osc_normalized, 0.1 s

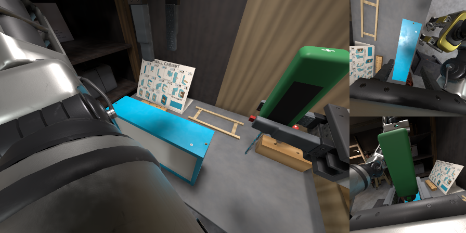R 305 75 405, -25 97 -1, 97 25 1, 42. L 239 278 480, 0 -2 -100, -94 -34 1, 71. Base. Head 50 44. Camera 93 63 543, 46 55 -70, 77 -64 0

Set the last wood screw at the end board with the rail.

[0.107, -0.055, -0.050, 0.000, 0.000, -0.080, 0.42, 0.000, 0.000, 0.000, 0.000, 0.000, 0.000, -0.29, 0.000, 0.000, 0.000, 0.000, 0.000]
